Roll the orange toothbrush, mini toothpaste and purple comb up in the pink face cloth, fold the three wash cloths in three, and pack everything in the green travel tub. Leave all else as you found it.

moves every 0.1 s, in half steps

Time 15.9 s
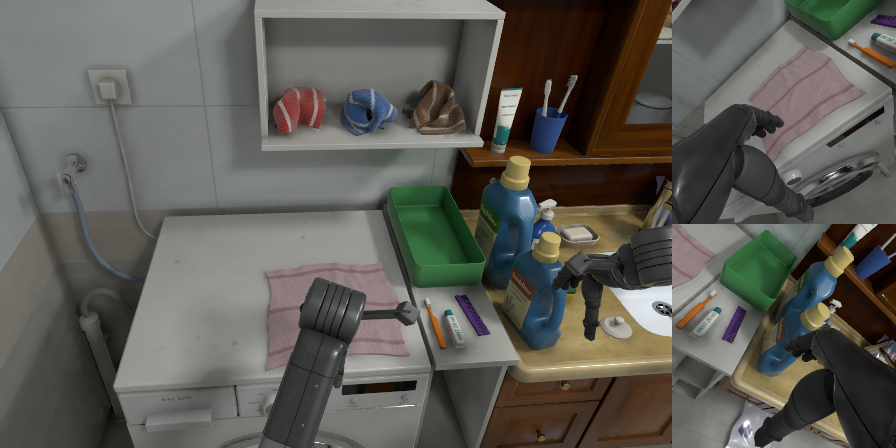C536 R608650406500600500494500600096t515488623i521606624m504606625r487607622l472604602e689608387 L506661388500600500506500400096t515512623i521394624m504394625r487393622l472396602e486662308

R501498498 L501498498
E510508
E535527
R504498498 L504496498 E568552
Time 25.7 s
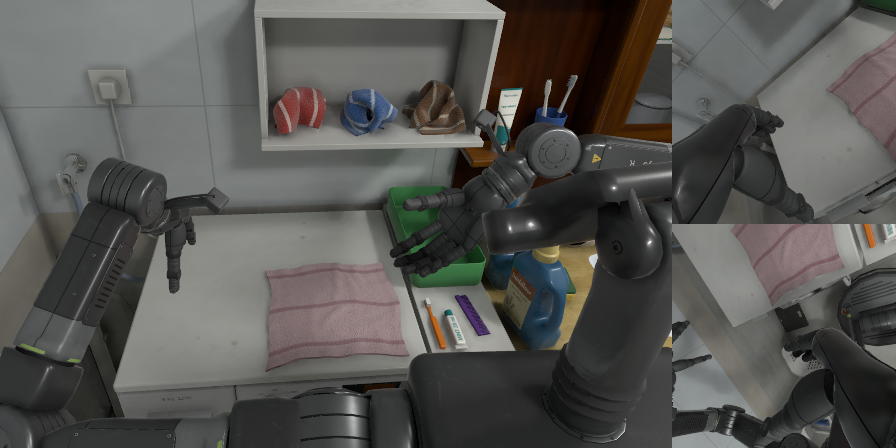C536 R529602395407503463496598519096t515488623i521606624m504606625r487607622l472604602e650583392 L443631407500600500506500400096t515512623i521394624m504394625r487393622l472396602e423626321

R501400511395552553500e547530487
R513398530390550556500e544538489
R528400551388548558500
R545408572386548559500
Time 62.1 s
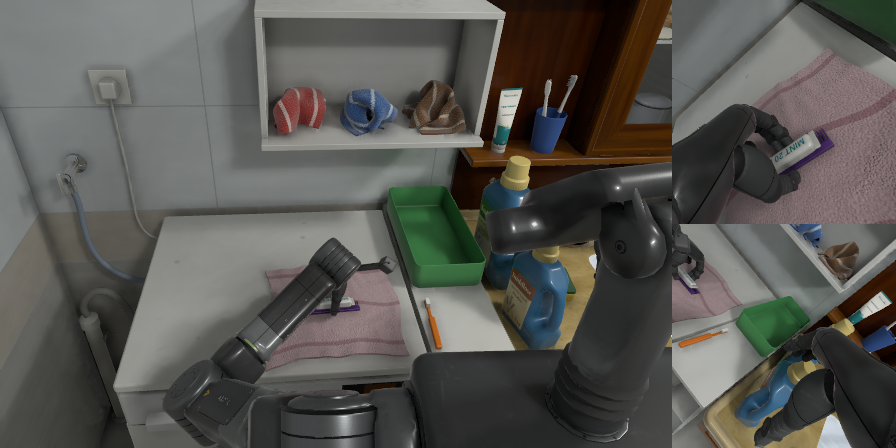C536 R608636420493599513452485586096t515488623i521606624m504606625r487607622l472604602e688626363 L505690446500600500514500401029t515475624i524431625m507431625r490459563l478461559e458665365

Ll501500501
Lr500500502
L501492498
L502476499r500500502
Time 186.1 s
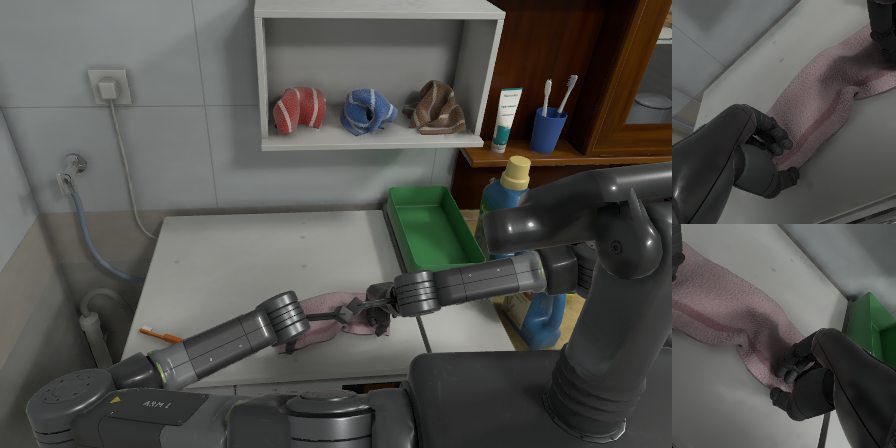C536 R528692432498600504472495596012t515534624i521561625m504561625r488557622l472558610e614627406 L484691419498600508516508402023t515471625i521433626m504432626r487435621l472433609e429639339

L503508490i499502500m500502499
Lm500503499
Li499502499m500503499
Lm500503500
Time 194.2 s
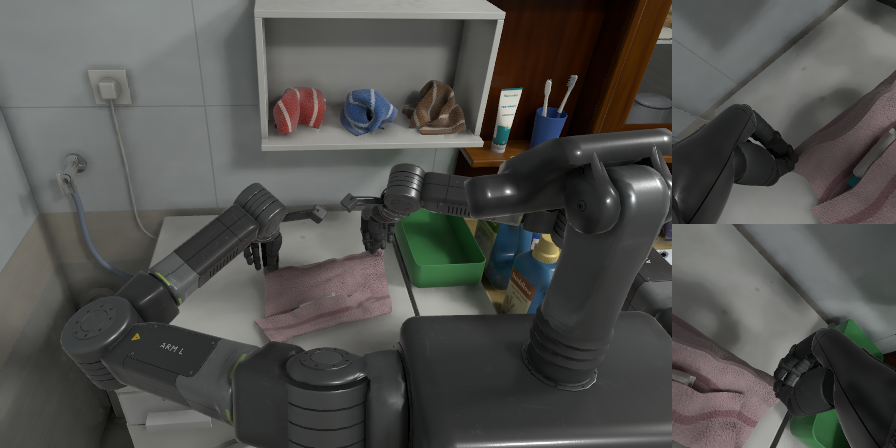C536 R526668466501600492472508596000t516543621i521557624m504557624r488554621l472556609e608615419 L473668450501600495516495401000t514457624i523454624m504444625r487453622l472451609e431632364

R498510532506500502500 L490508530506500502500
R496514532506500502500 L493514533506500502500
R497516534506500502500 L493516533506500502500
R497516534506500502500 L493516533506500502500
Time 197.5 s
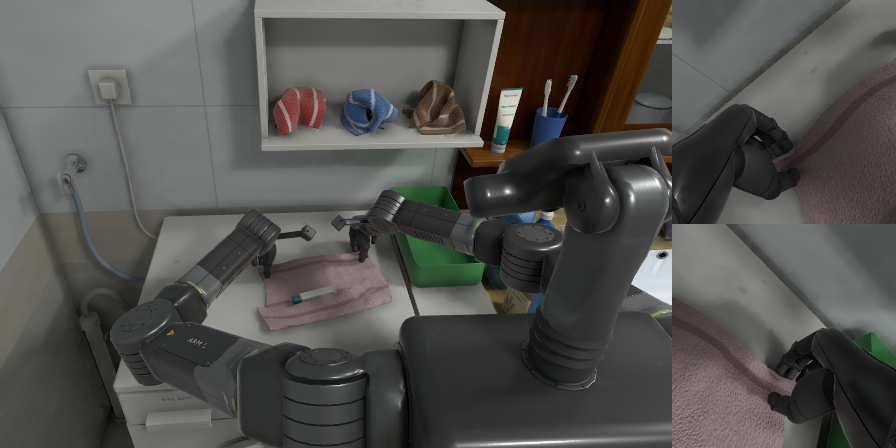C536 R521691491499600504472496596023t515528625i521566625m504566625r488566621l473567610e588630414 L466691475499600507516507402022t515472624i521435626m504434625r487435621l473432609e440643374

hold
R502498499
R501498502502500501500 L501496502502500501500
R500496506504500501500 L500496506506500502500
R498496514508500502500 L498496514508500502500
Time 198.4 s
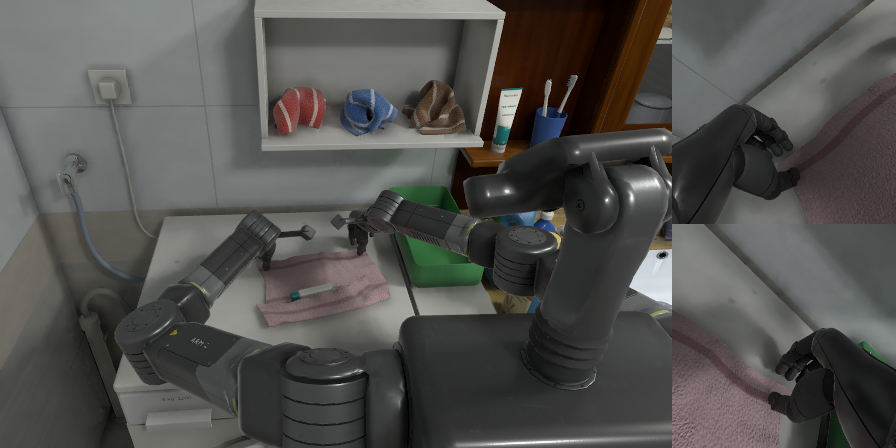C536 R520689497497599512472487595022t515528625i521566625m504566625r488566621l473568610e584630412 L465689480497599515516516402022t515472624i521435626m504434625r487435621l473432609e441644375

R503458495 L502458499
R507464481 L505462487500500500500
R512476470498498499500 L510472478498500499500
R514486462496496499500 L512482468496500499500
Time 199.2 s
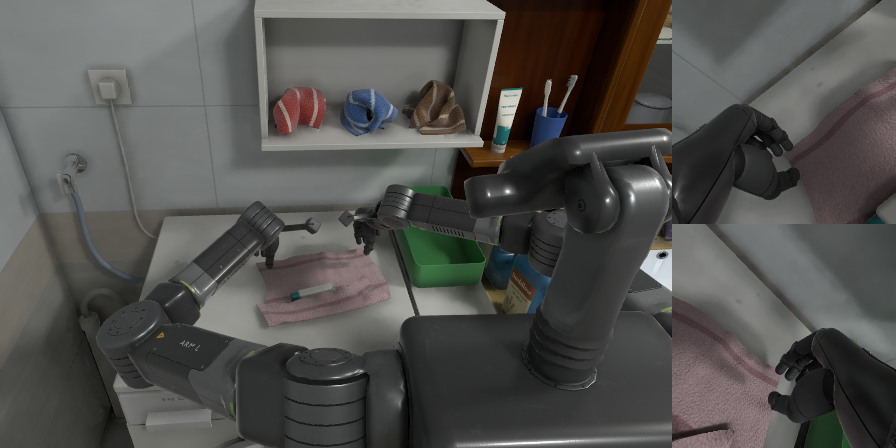C536 R523681485498600509468490594022t515528625i521566625m504566625r488566621l473568610e601625418 L469681470498599511516512402022t515472624i521435626m504434625r487435621l473432609e437641371

R515492456494496498500 L515492458494500500500
R513492456494496498500 L514492460494500500500
R513490458496496499500 L514490460494500498500
R515492456494494498500 L514490460494500498500e487486486
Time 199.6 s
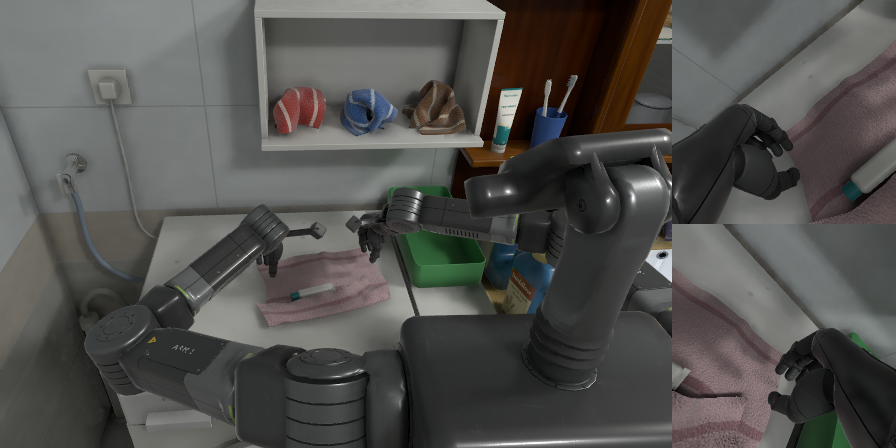C536 R526680476498600506465494594022t515528625i521566625m504566625r488566621l473568610e609624419 L472680462498600507516507402022t515472624i521435626m504434625r487435621l473432609e434640367

R515492456494494498500 L514492460494500498500
R513492456494496498500 L517492459492500498500
R513492458494496498500 L516492461492500498500
R511494464496496499500 L513492464
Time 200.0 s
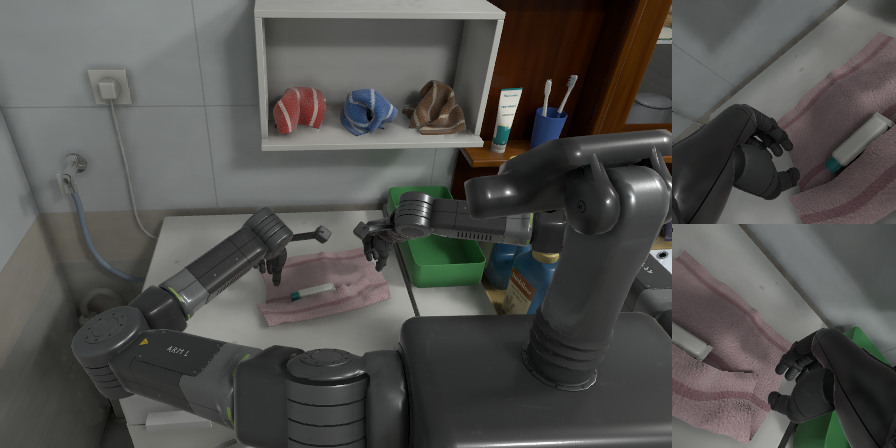C536 R529679467499600502462498592022t515528625i521566625m504566625r488566621l473568610e615624419 L475679454500600503516503401022t515472624i521435626m504434625r487435621l473432609e432637364

R512494470496496499500 L510494470496500501500
R508494477 L507494479
R506496485 L505496487496502499500
hold
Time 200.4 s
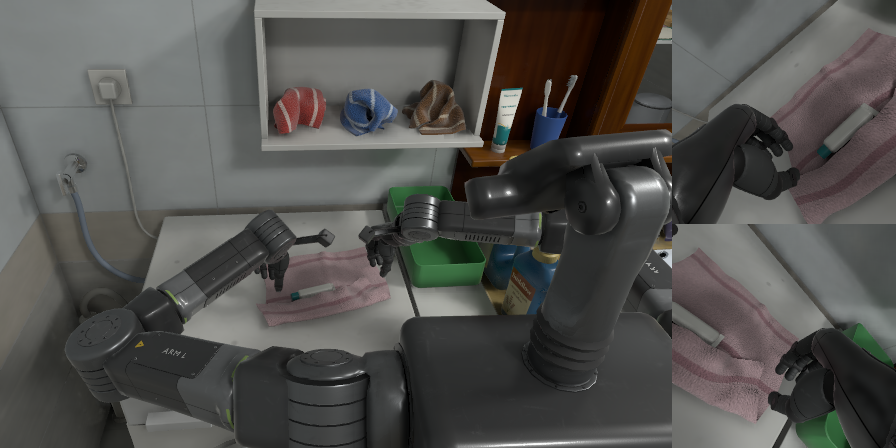C536 R530678463500600501460499592022t515528625i521566625m504566625r488566621l473568610e617623419 L476678449500600500516500401022t515472624i521435626m504434625r487435621l473432609e431637363

L502496499500500500500
L502496499
hold
Rt500497500i500502500m500502500r500502500l500503500 Lt500502500i500498500m500498501r500498500l500498500
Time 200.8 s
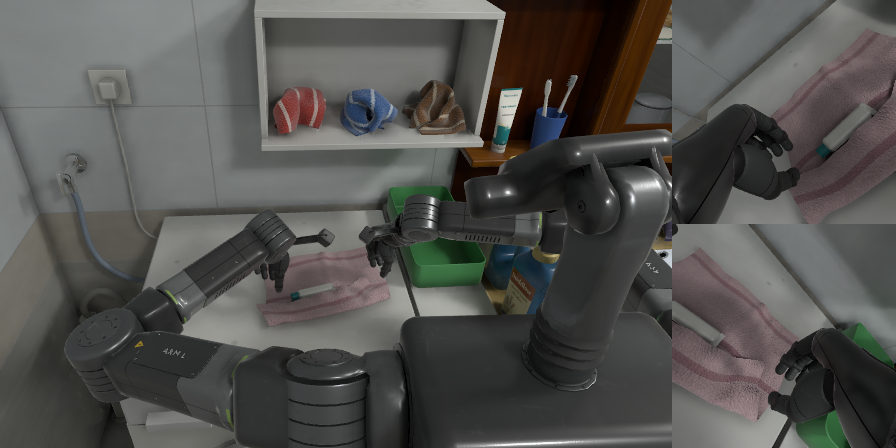C536 R530678462500600500460500592022t515528625i521566625m504566625r488566621l473568610e618623419 L476678449500600500516500401022t515472624i521435626m504434625r487435621l473432609e431637363

R501496498498500499500t500494500i500506500m500506500r500506500l500506500 L497498495
R496498499496500499500 L493498494500502500500i500498500m500499500
R492498498494500498500 L485498488500506500500
R488500497492502498500m500501500 L475498483500508500500
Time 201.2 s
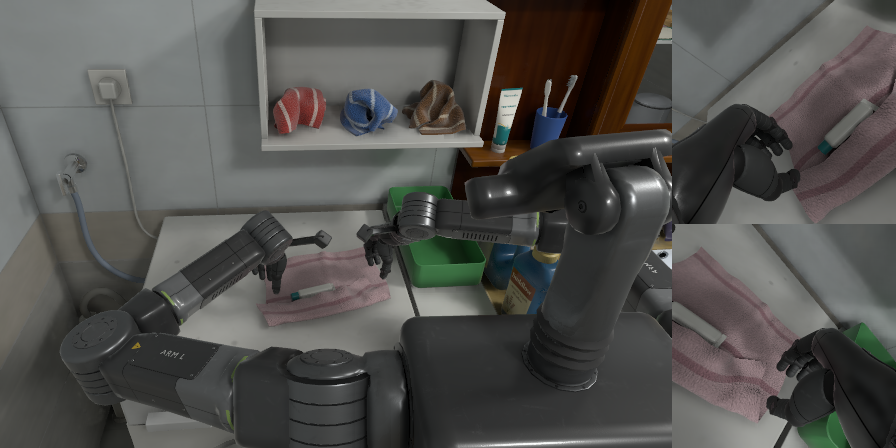C536 R529678462501600498460503592033t515523625i521571625m504571625r488572621l473573610e616623419 L474678448500600500514500401026t515474624i521433626m504433625r487433621l473430609e430636360

R484502498491504496500 L469498477500510500500
R480504499489504495500 L465498474500512500500
R480504499489502495500 L461500473500512500500
R480502499488502497500e459494498 L459500473500512500500
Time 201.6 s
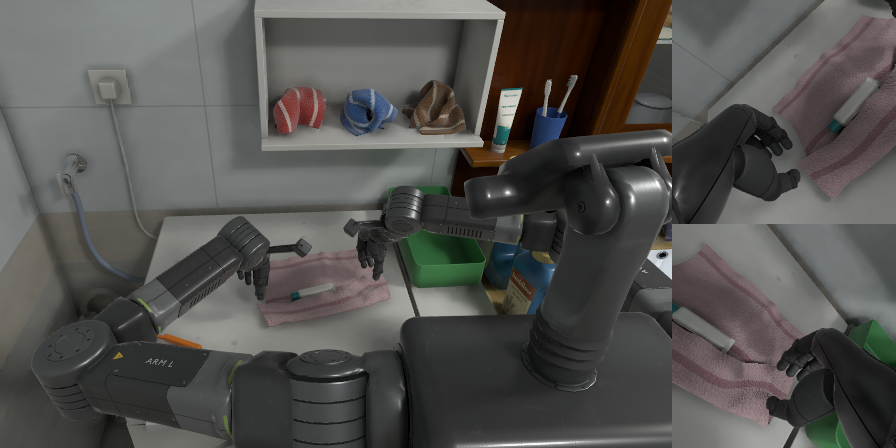C536 R525679462504599490463511592034t515523625i521572625m504572625r488572621l473573610e608623419 L466678443500600500506500400026t515474624i521433626m504433625r487433621l473430609e426632352

R480502499488504497500 L459498473500512500500
R482502499489504495500 L461498473500512500500
R482504499487504495500 L460500471500512500500
R480502499486504496500 L460500471500514500500
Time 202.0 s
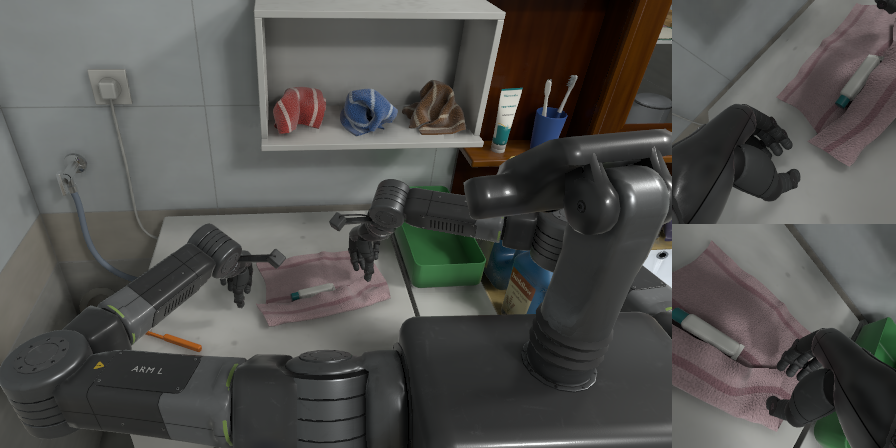C536 R521680462507598480466521592034t515523625i521572625m504571625r488572621l473573610e600623418 L458679437500600500497500400026t515474624i521433626m504433625r487433621l473430609e423626342

R480502499488504497500 L459498473500514500500
R480502499489502495500 L461498473500512500500
R480502499489502495500 L461500473500512500500
R480504497489504495500 L459500473500512500500
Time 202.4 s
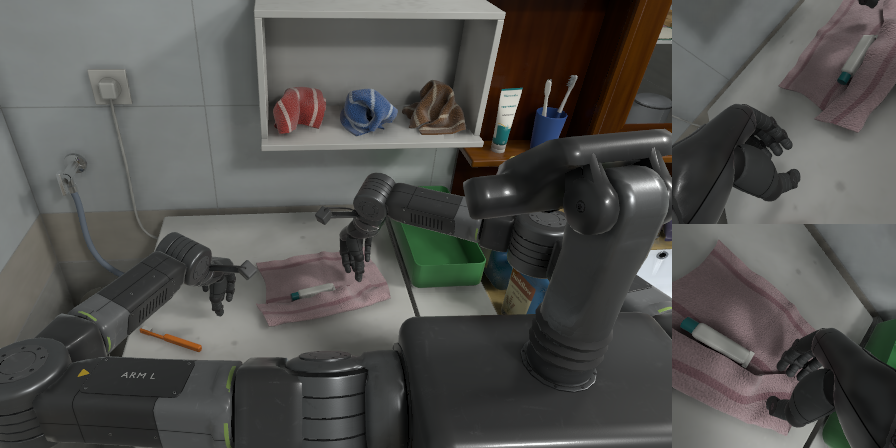C536 R516681462510595471469530590034t515523625i521572625m504571625r488572621l473573610e589623415 L449679432500600500487500401026t515474624i521433626m504433625r487433621l473430609e422620334

R480504497488504497500 L459500473500512500500
R482506497488502497500 L462500472500512500500
R488510497492502498500 L462498472500512500500
R493514494496502499500 L461498473500512500500
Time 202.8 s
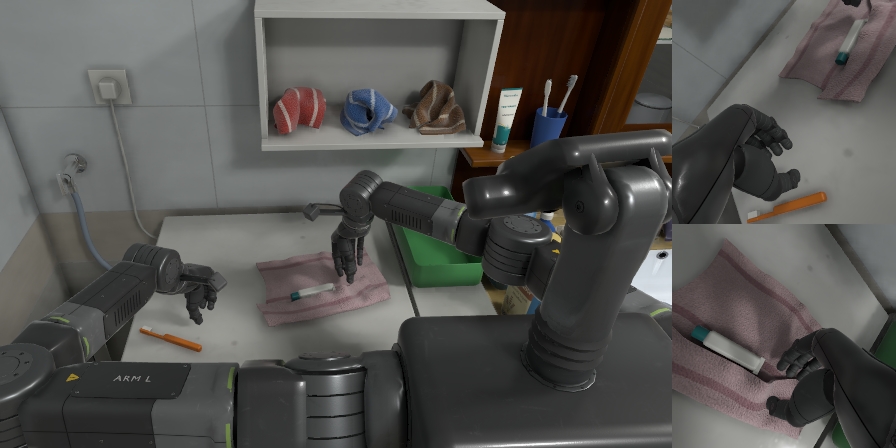C536 R512683461512592463471538588034t515523625i521572625m504571625r488572621l473573610e578624411 L440680426500600500478500402026t515474624i521433626m504433625r487433621l473430609e421615328

R499516496 L461500473500512500500
R501518496 L463500474500512500500
R503518495 L467498477500512500500
R502514494 L472498480500510500500
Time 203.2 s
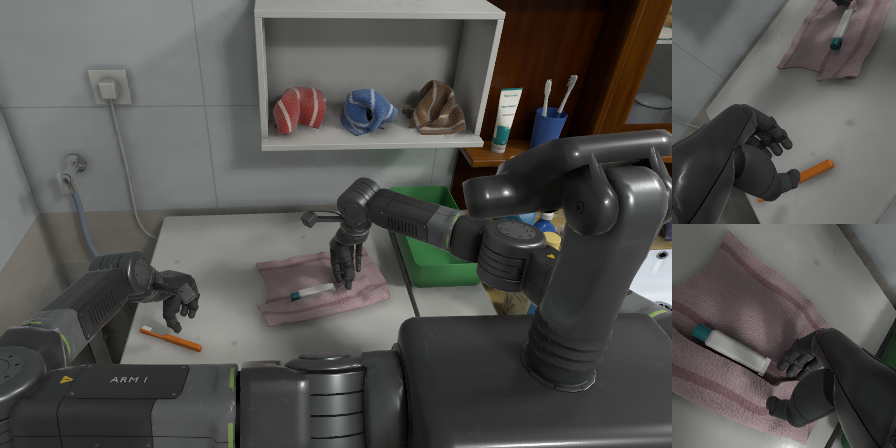C536 R511687460511592463472539588034t515523625i521572625m504571625r488572621l473573610e577626410 L432680421500600500470500405026t515474624i521433626m504433625r487433621l473430609e422611324

R503508497 L481498485500506500500
R502504499 L490498491499504502500
R502502499
hold
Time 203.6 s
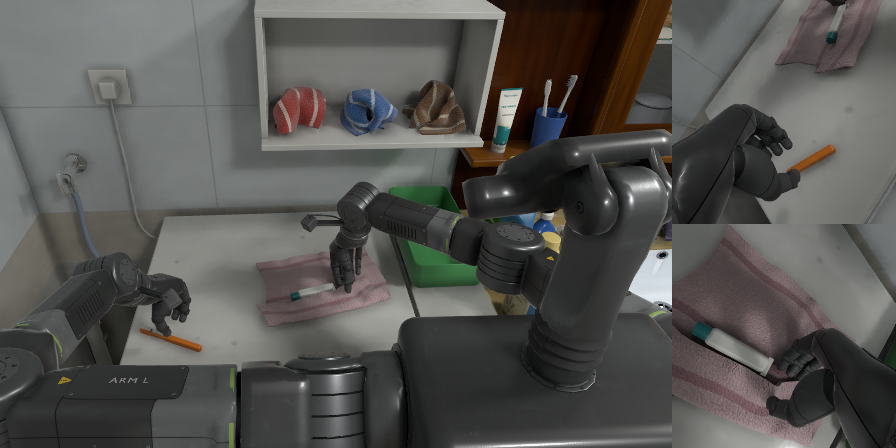C536 R511689460512592463472539588034t515523625i521572625m504571625r488572621l473573610e577627409 L429680419500600500467500406026t515474624i521433626m504433625r487433621l473430609e422610323

L502496499
hold
R503496497
R504496493 L502498499
R505498489
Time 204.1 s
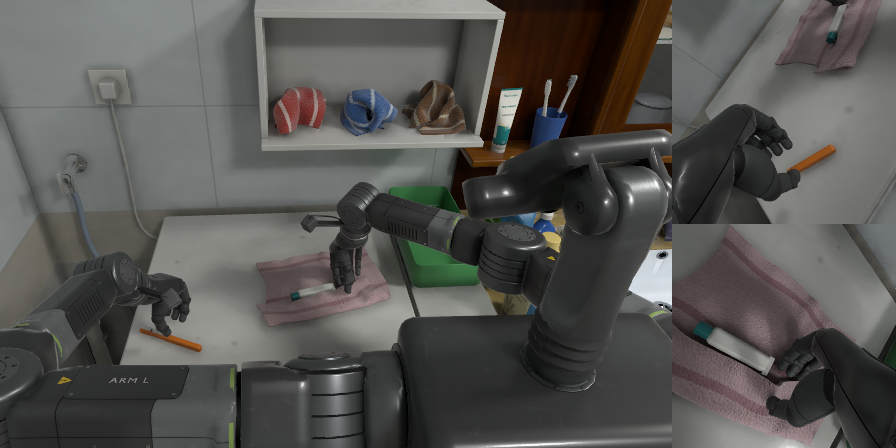C536 R511689459511592463472539588034t515523625i521572625m504571625r488572621l473573610e577627410 L429680419500600500467500406026t515474624i521433626m504433625r487433621l473430609e422610323

R506498483
R507498481
R509498480
R507498479
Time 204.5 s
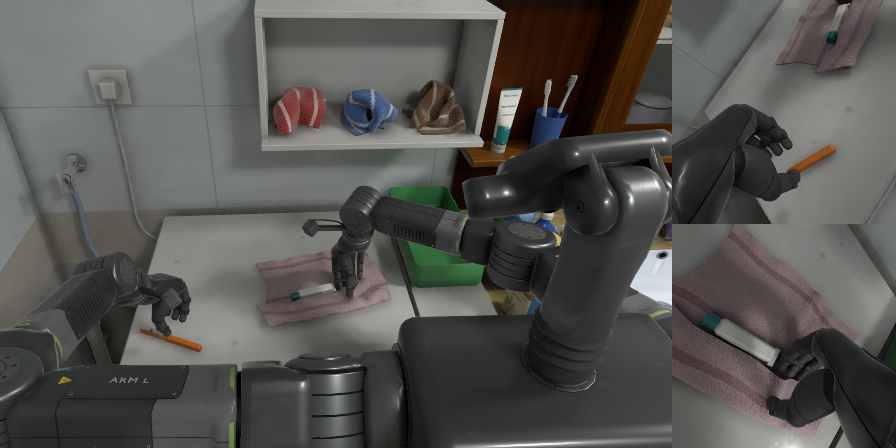C536 R513689456511592463472539588034t515523625i521572625m504571625r488572621l473573610e582628412 L429680419500600500467500406026t515474624i521433626m504433625r487433621l473430609e422610323

R507498479e514492508
R507498479e513494507
R506496483
R505496487
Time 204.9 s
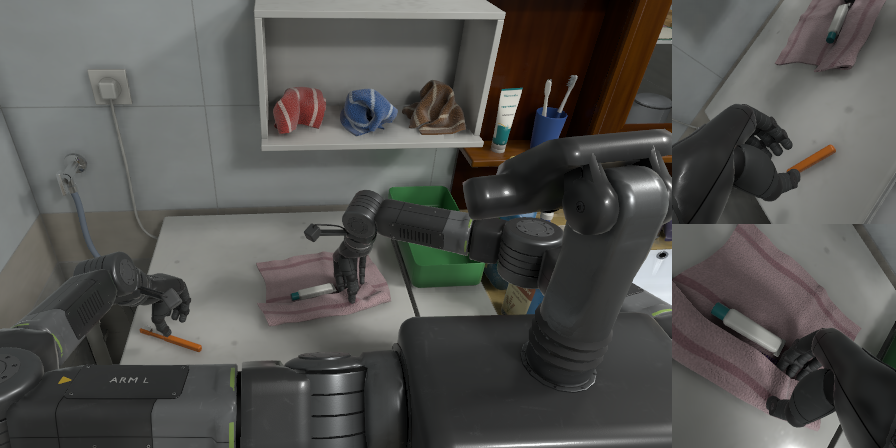C536 R513689452511592463472539588034t515523625i521572625m504571625r488572621l473573610e586627414 L429680419500600500467500406026t515474624i521433626m504433625r487433621l473430609e422610323

R504496493
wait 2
Rt500504500i500497500m500497500r500498500l500498500
Rt500506500i500495500m500495500r500496500l500496500
Rt500506500i500495500m500495500r500496500
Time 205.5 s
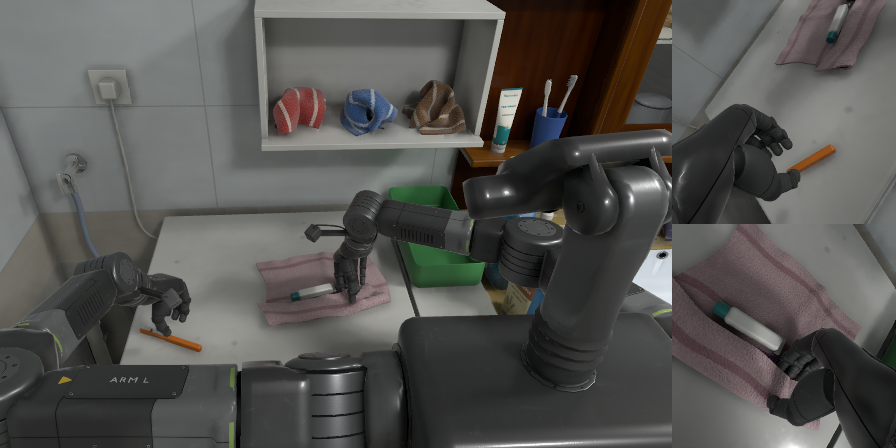C536 R514689452511592463472539588029t515525625i521569626m504569625r488570621l473572610e587627414 L429680419500600500467500406026t515474624i521433626m504433625r487433621l473430609e422610323

Rt500505500i500495500m500495500r500496500l500495500
Rt500505500i500495500m500495500r500496500l500495500
Ri500495500m500495500r500496500l500495500
Rt500505500i500494500m500495500r500496500l500494500
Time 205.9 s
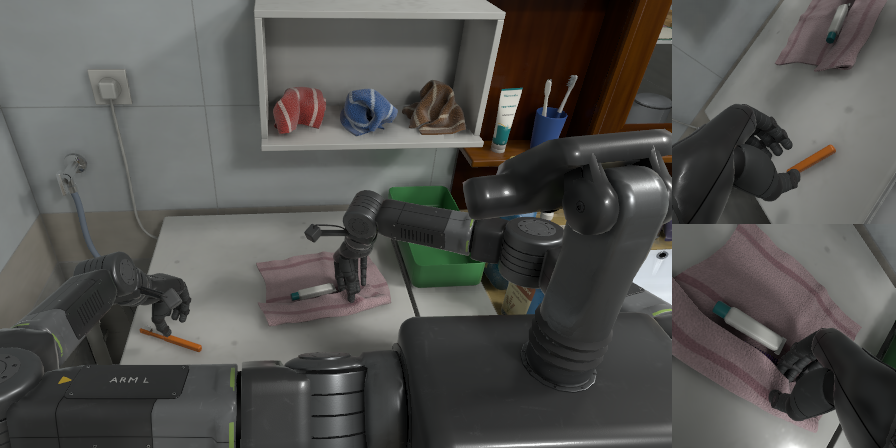C536 R514689452511592463472539588016t515531625i521563626m504563625r488565621l473566610e587627414 L429680419500600500467500406026t515474624i521433626m504433625r487433621l473430609e422610323

Rt500505500i500494500m500495500r500496500l500494500
Rt500505500i500494500m500495500r500496500l500494500
Rt500505500i500494500m500494500r500496500l500494500
Rt500505500i500494500m500494500r500496500l500494500
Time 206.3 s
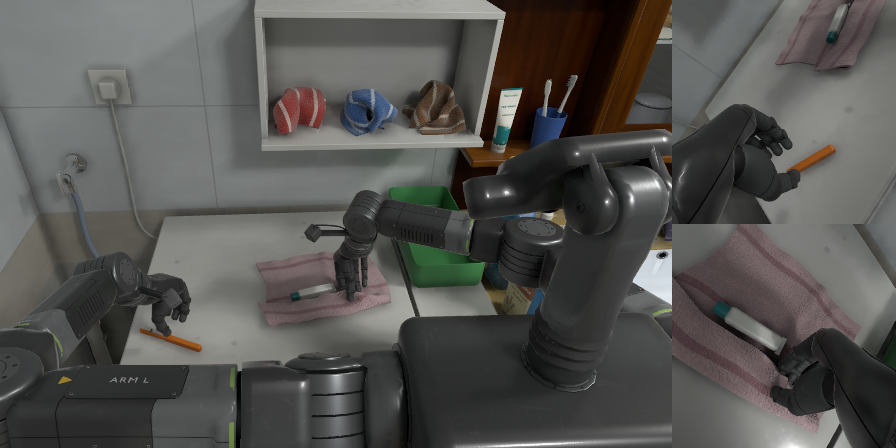C536 R514689452512592463472539588005t515537625i521556626m504557626r488561621l472559610e587627414 L429680419500600500467500406026t515474624i521433626m504433625r487433621l473430609e422610323

Rt500505500i500494500m500494500r500496500l500494500
Rt500506500i500493499m500494500r500496500l500494500
Rt500509499i500493498m500493499r500496500l500494499
Rt500507499i500495499m500497499r500494500
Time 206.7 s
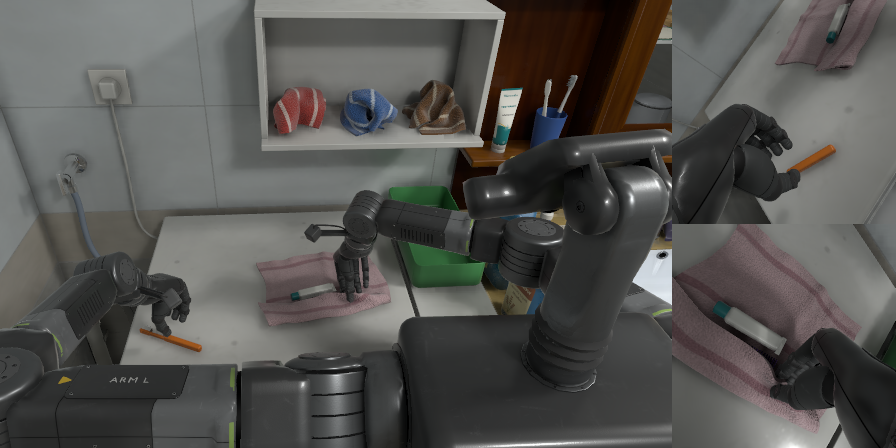C536 R514689452512592463472539588000t515537626i521553626m504552627r488556621l472551610e587627414 L429680419500600500467500406026t515474624i521433626m504433625r487433621l473430609e422610323

Rt500514495i499491497m501495497r500491500
Rt501520492i499488495m501494496
Rt502524490i498486494m501492496
Ri498487495
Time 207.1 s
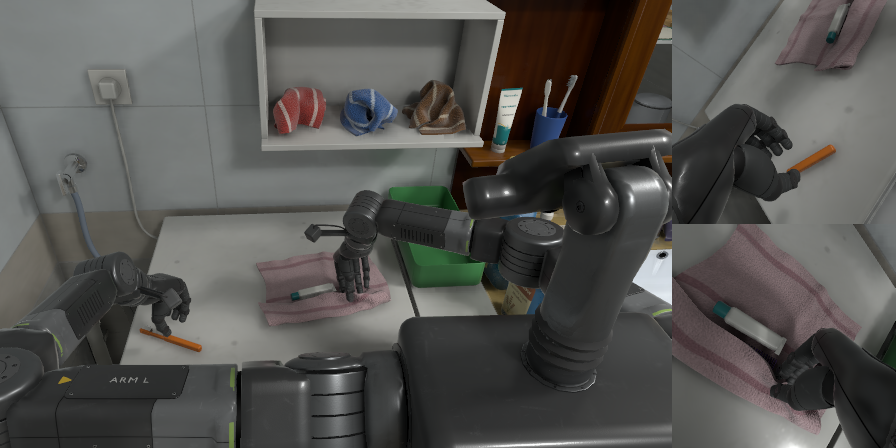C536 R514689452512592463472539588000t516538626i522551626m504552626r488547622l472549609e587627414 L429680419500600500467500406026t515474624i521433626m504433625r487433621l473430609e422610323

hold
R503496497t502523492
hold
R503496497
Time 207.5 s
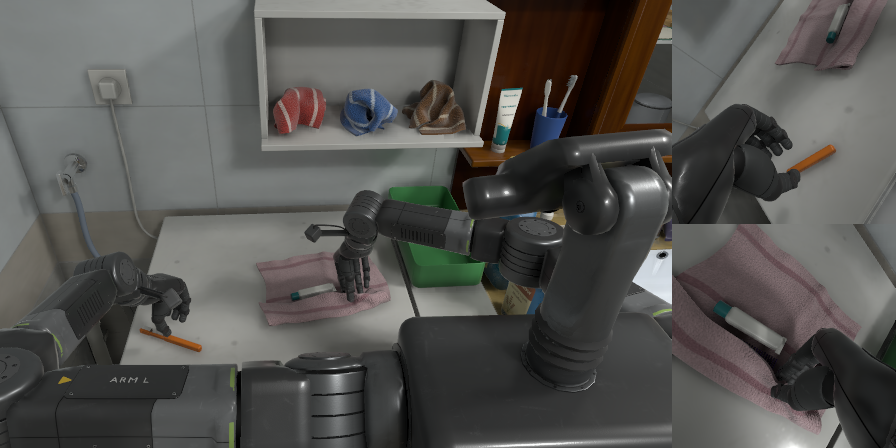C536 R514689452512592463472539588000t515538626i520551626m504551626r488547621l472549609e587627414 L429680419500600500467500406026t515474624i521433626m504433625r487433621l473430609e422610323

R503496497
hold
R503496497
R503496497
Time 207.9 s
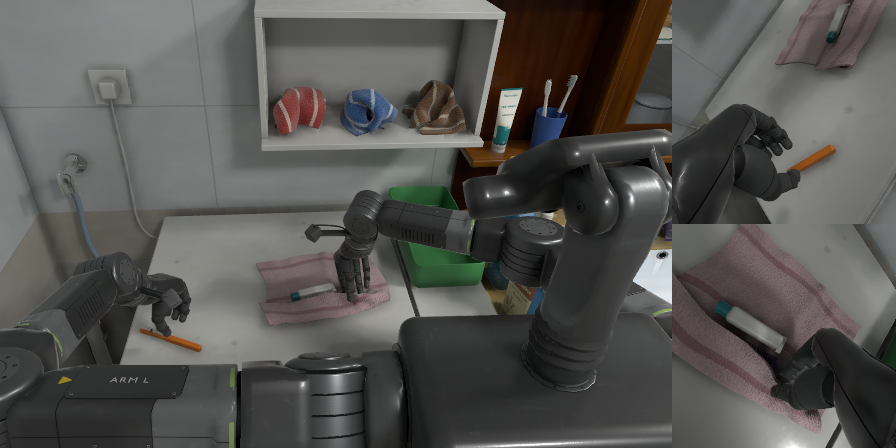C536 R514688451511592463472539588000t515538626i520551626m504551626r488547621l472549609e588627414 L429680419500600500467500406026t515474624i521433626m504433625r487433621l473430609e422610323

R503494497
hold
hold
R503496497
hold
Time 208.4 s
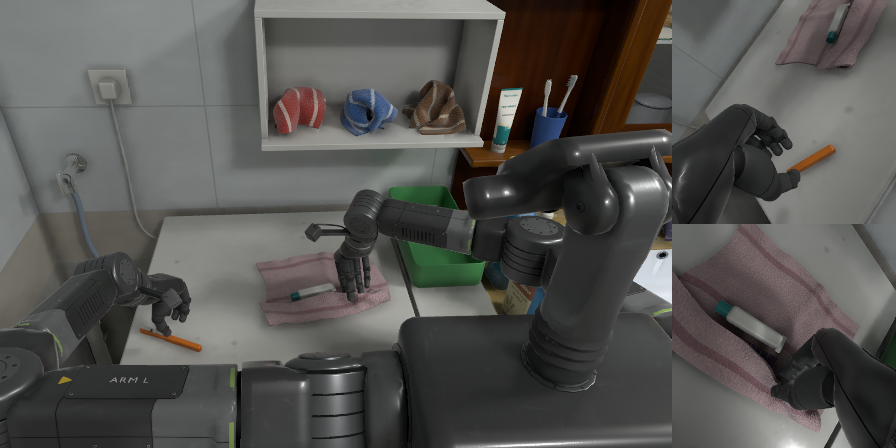C536 R514688451511592463472539588000t515538626i520551626m504551626r488547621l472549609e588627414 L429680419500600500467500406026t515474624i521433626m504433625r487433621l473430609e422610323

hold
hold
R503494497
R503490495504500501500
R505482489508500502500
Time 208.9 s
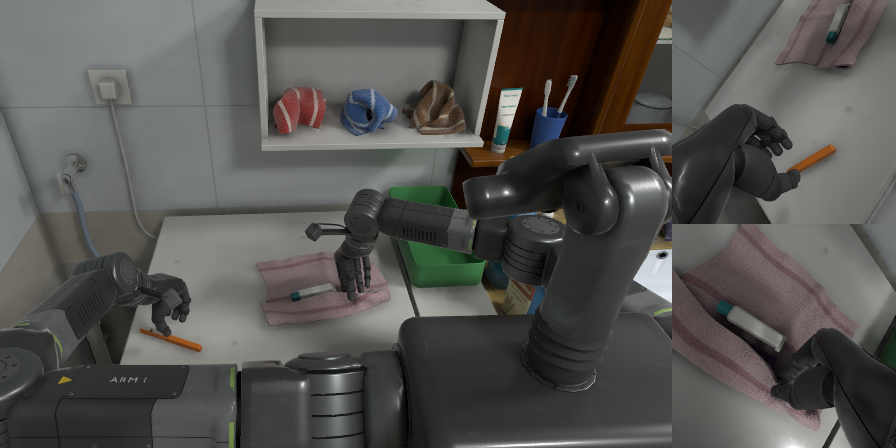C536 R514687451511592464472538588000t515538626i520551626m504551626r488547621l472549609e589626415 L429680419500600500467500406026t515474624i521433626m504433625r487433621l473430609e422610323

R504474485510500503500
R505468481512500503500
R506468479512500503500
R507474475513500505500
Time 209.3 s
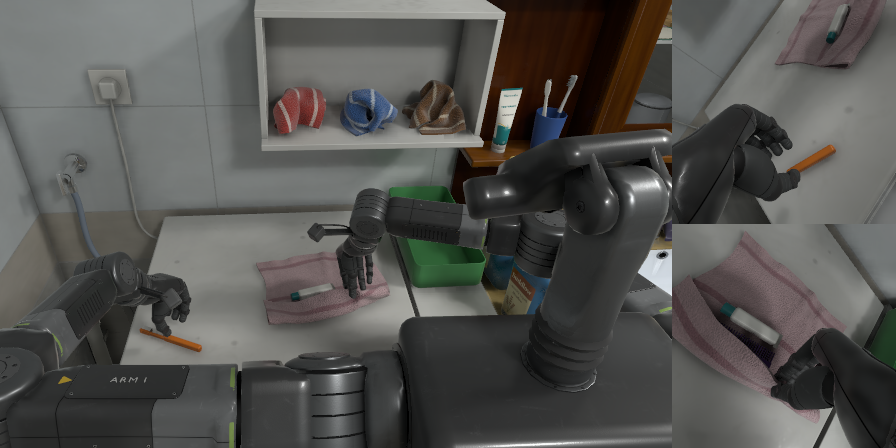C536 R515681447509595471471530591000t515538626i520551626m504551626r488547621l472549609e594623417 L429680419500600500467500406026t515474624i521433626m504433625r487433621l473430609e422610323

R508480469517500506500
R511488464519500507500
R510492461519500505500
R511498459519500505500e520490503
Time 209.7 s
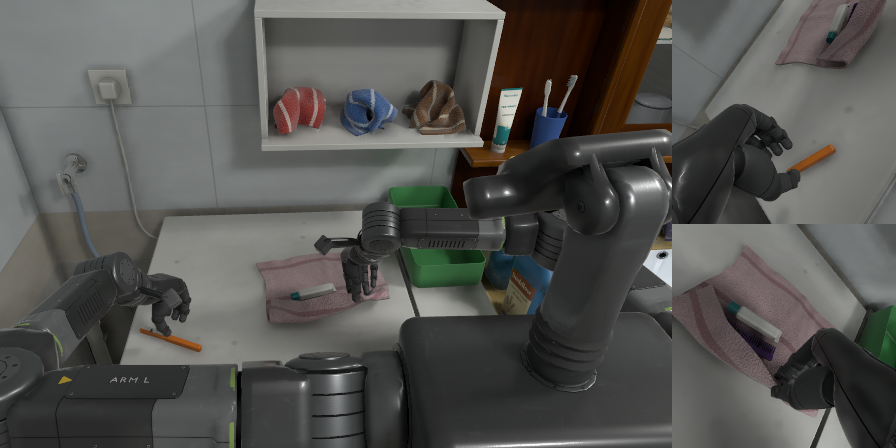C536 R516679441505599484470517594000t515538626i520551626m504551626r488547621l472549609e601622418 L429680419500600500467500406026t515474624i521433626m504433625r487433621l473430609e422610323

R510502461521500506500
R511508464517498506500
R511512466515500506500
R510518468514500504500
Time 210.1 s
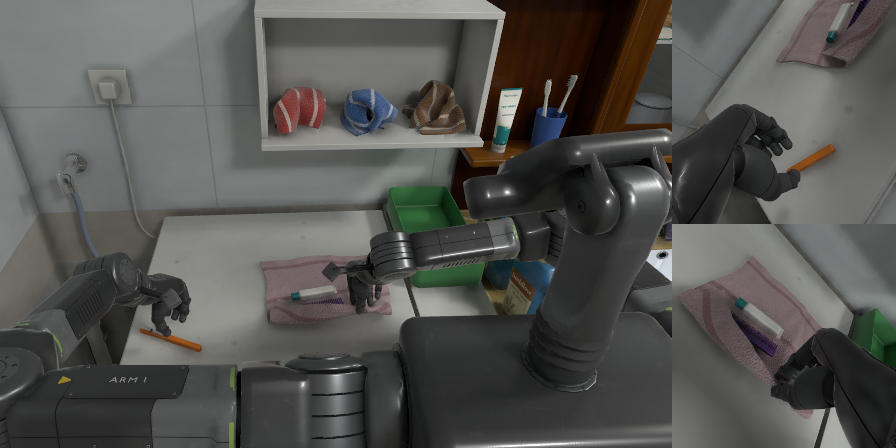C536 R518681434500600498470502595000t515538626i520551626m504551626r488547621l472549609e605622419 L429680419500600500467500406026t515474624i521433626m504433625r487433621l473430609e422610323

R510522470514500504500
R509524471514500504500
R509524471514500504500
R509522471512500503500
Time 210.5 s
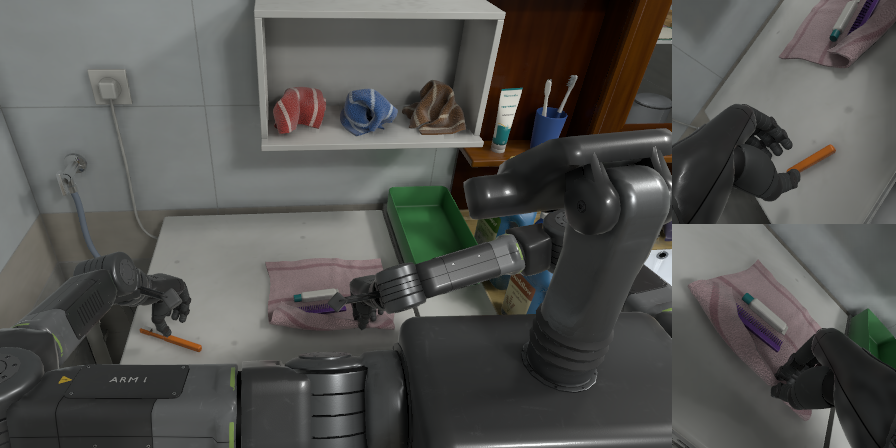C536 R519686428498600508470492595000t515538626i520551626m504551626r488547621l472549609e605626418 L429680419500600500467500406026t515474624i521433626m504433625r487433621l473430609e422610323

R510520476512500503500
R506514483e492506498
R505508489504500501500e492500500
hold
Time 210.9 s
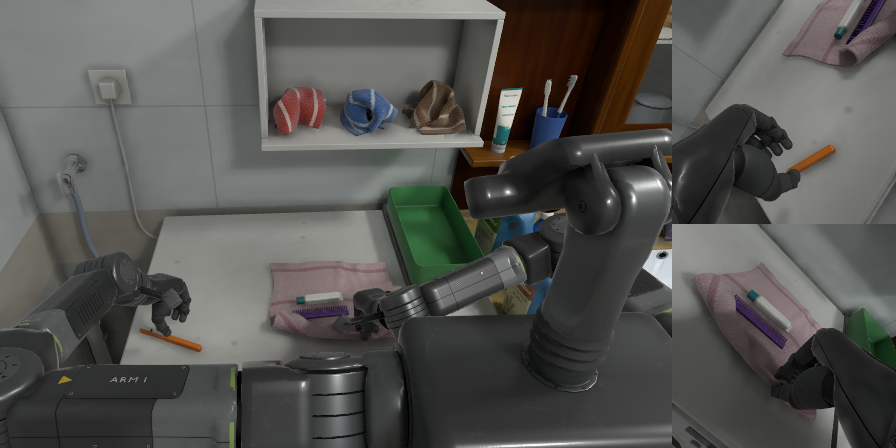C536 R521689425496599514470486594000t515538626i520551626m504552626r488547621l472549609e605627418 L429680419500600500467500406026t515474624i521433626m504433625r487433621l473430609e422610323

hold
R501498498
hold
hold
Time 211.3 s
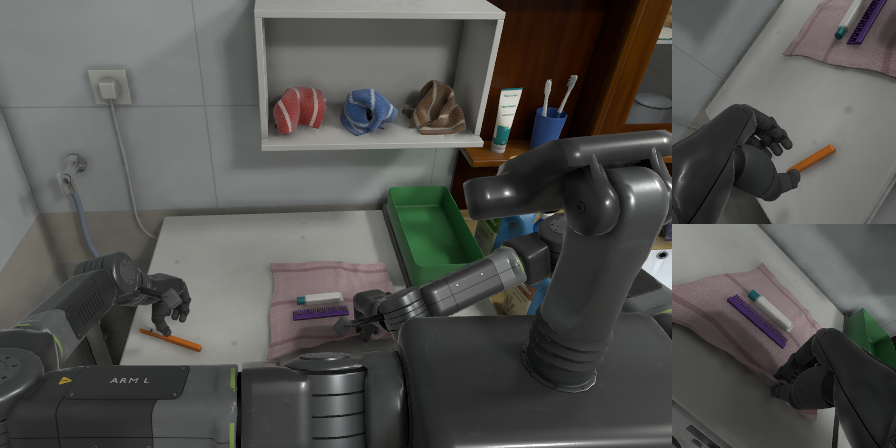C536 R521690424496599514470486594000t515538626i520551626m504552626r488547621l472549609e604627418 L429680419500600500467500406026t515474624i521433626m504433625r487433621l473430609e422610323

hold
R502498501
R502498501502500501500
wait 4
R503502497i500487495m501493496
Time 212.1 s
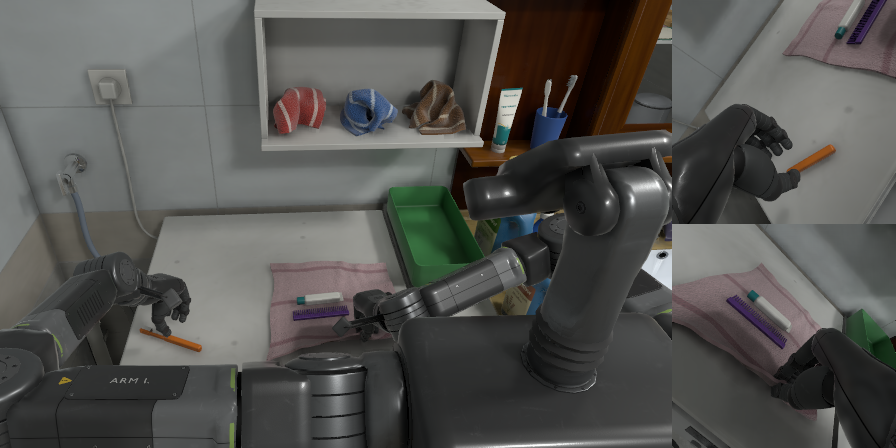C536 R521690425496599515470485594000t515538626i520551626m504552626r488547621l472549609e604628418 L429680419500600500467500406026t515474624i521433626m504433625r487433621l473430609e422610323

R503506495t502516494i501493497m500498497r499504501l499504501
Rt501502498i501505500m500506499r500511501l499511501
Rt500492499i500512500m500511500r500515501l500515501
Rt500489499i499511499m500512499r500511500l501513500
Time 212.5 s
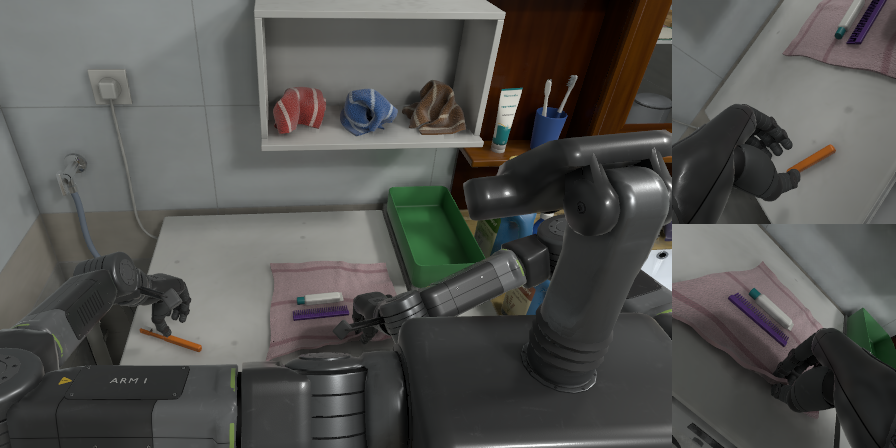C536 R521691424496599514470485594003t515538625i521556626m504557626r487556622l471558610e604628418 L429680419500600500467500406026t515474624i521433626m504433625r487433621l473430609e422610323

Rt500489499i500511499r500508499
Rt500495500i500504500m500503500r500505499l501504499
Rt500499500i500501500
hold
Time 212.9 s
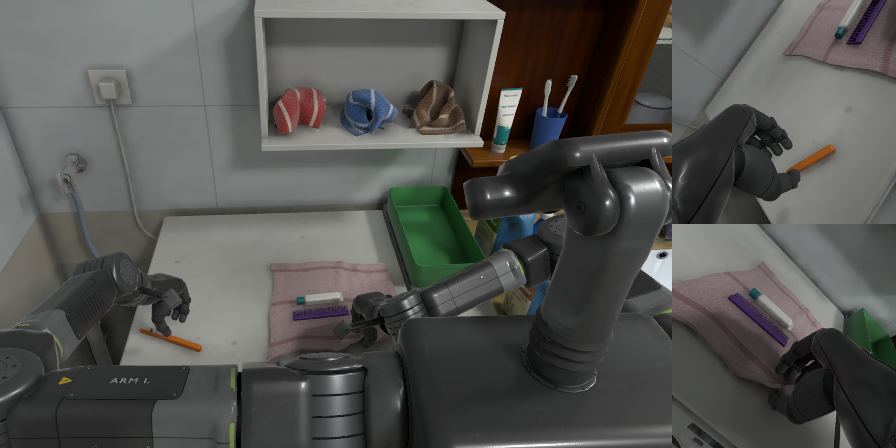C536 R521691424496599514470485594021t515528624i521565626m504565626r487564621l473566609e604628418 L429680419500600500467500406026t515474624i521433626m504433625r487433621l473430609e422610323

hold
R505496495498500501500
R507490489496500499500
R512480487494498498500
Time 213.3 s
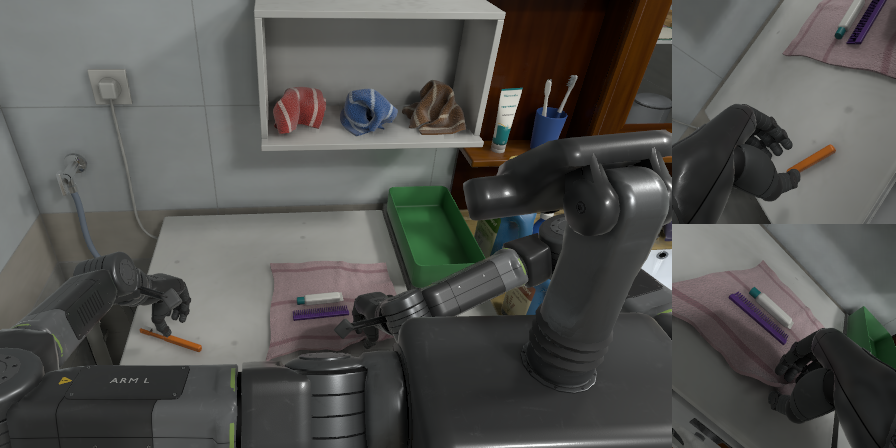C536 R521689423496599513470487594020t515529624i521565625m504564626r487565621l473567609e605628418 L429680419500600500467500406026t515474624i521433626m504433625r487433621l473430609e422610323

R516470486492498498500
R524460494494496498500
R528452503498494499500
R533456509500490500500e540464504
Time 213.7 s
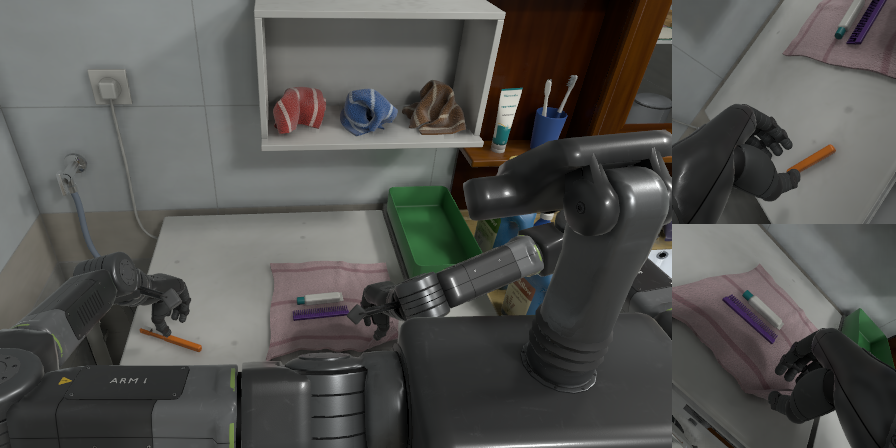C536 R526681422496599509466490593020t515529624i521565625m504564626r487565621l473567609e610624419 L429680419500600500467500406026t515474624i521433626m504433625r487433621l473430609e422610323

R539464510502488501500
R547476516501484502500
R553486520503482503500
R557490521503480503500
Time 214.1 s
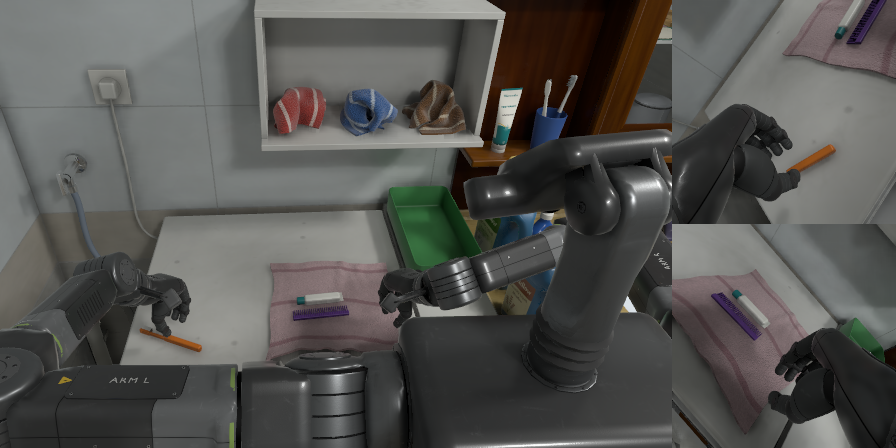C536 R536677426494599511455487589020t515529624i521565625m504564626r487565621l473567609e624619419 L429680419500600500467500406026t515474624i521433626m504433625r487433621l473430609e422610323

R557492519503478503500e583484484
R557492519503478503500
R555492520504480501500
R557492521504480501500
